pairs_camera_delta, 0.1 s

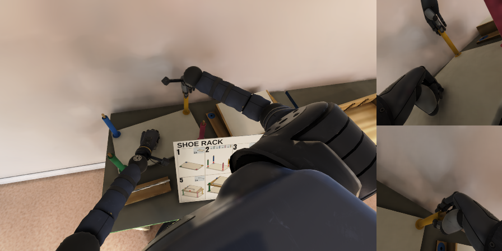R -13 -158 823, -1 54 84, -14 -84 53, 16, tips 15 32 124, 21 62 125, 4 62 125, -13 57 122, -27 59 110. L -153 64 845, 7 8 99, -12 99 -7, 0, tips 21 -44 80, 17 -50 125, 6 -43 74, -10 -40 66, -22 -38 60. Base. Head -40 56. Camera 766, 0 -56 -83

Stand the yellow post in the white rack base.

R: position x=-1 y=+0 z=+3 rotation rx=-0.2 ry=+0.0 rz=+0.0 grip=-14 thumb thumb_x=+1 thumb_y=+17 thumb_z=-5 index index_x=-1 index_y=-12 index_z=-4 middle middle_x=+0 middle_y=-6 middle_z=-2 ring ring_x=+0 ring_y=+0 ring_z=+0 little little_x=+0 little_y=+0 little_z=+0 | L: position x=-2 y=+11 z=+10 rotation rx=-1.4 ry=-0.4 rz=+0.2 thumb thumb_x=+1 thumb_y=-1 thumb_z=+1 index index_x=+0 index_y=+3 index_z=-1 middle middle_x=+0 middle_y=+0 middle_z=+0 ring ring_x=+0 ring_y=+1 ring_z=+0 little little_x=+0 little_y=+0 little_z=+0
